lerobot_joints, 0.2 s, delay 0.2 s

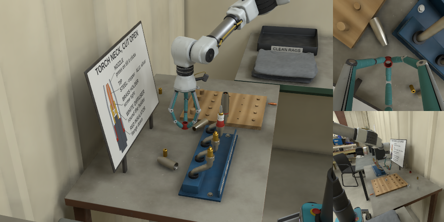R joints 69 2 -97 62 74 -74 -32, 622 72 51, 0 0 -100, -10 100 0, 17, tips 0 -15 199, 12 7 199, -13 8 199. Torso joints 503. Base. Camera 394 1449 869, 18 -86 -48, -98 -20 -2
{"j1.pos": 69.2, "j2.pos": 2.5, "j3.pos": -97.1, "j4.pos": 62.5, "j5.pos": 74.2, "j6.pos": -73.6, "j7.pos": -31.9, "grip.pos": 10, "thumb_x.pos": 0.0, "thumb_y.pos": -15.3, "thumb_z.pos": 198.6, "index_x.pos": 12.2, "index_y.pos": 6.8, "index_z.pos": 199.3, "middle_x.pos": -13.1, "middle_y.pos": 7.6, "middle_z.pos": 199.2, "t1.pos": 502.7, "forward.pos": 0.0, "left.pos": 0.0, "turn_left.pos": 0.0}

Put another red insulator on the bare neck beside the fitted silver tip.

{"j1.pos": 69.3, "j2.pos": 2.4, "j3.pos": -97.0, "j4.pos": 62.1, "j5.pos": 74.5, "j6.pos": -73.7, "j7.pos": -32.3, "grip.pos": 1, "thumb_x.pos": 0.0, "thumb_y.pos": -6.0, "thumb_z.pos": 195.6, "index_x.pos": -2.5, "index_y.pos": -1.1, "index_z.pos": 193.3, "middle_x.pos": 0.2, "middle_y.pos": 0.3, "middle_z.pos": 193.9, "t1.pos": 502.7, "forward.pos": 0.0, "left.pos": 0.0, "turn_left.pos": 0.0}
